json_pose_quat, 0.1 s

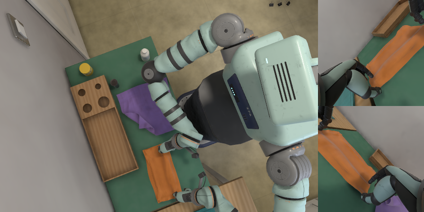R 382 66 36, 3 0 -100, 100 -4 3, 18, tips 13 18 104, 13 60 105, 5 37 62. L 391 270 35, 3 0 -100, -100 5 -3, 18, tips 13 -18 105, 13 -61 105, 5 -37 62. Base. Camera 386 -3 1165, -4 -10 -99, -93 36 0
{"right": {"position": [0.382, 0.066, 0.036], "rotation": [0.011, 0.720, 0.694, 0.010], "gripper": 0.018, "thumb": [0.013, 0.018, 0.104], "index": [0.013, 0.060, 0.105], "middle": [0.005, 0.037, 0.062]}, "left": {"position": [0.391, 0.270, 0.035], "rotation": [0.009, -0.691, 0.723, -0.009], "gripper": 0.018, "thumb": [0.013, -0.018, 0.105], "index": [0.013, -0.061, 0.105], "middle": [0.005, -0.037, 0.062]}, "base": [0.000, 0.000, 0.000]}

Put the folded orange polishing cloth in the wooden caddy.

{"right": {"position": [0.384, 0.066, 0.021], "rotation": [0.014, 0.722, 0.691, 0.010], "middle": [0.005, 0.036, 0.062]}, "left": {"position": [0.393, 0.271, 0.019], "rotation": [0.010, -0.691, 0.723, -0.010], "index": [0.013, -0.061, 0.106]}}
